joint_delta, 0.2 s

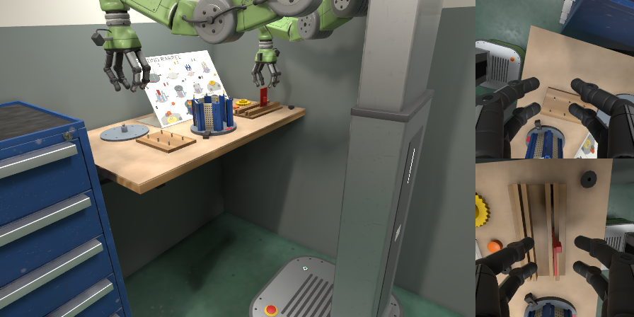R joints 23 -4 59 43 138 123 -62, 502 -376 929, 0 0 -100, -100 5 0, 49, tips 18 -33 147, 18 32 147, -18 32 146, -18 -32 146. L joints 15 -12 73 54 68 -157 -114, 487 309 1036, -1 0 -100, 97 24 -1, 38, tips 18 27 146, 18 -27 146, -18 -26 146, -18 27 147. Torso joints 815. Base. Camera -286 790 1179, 59 -71 -40, -78 -63 -4

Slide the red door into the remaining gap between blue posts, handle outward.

R500499492482525456525499t500500500i500500500m500500500r500500500 L500504485512504496504501t500500500i500500500m500500500r500500500 T503 B500500500
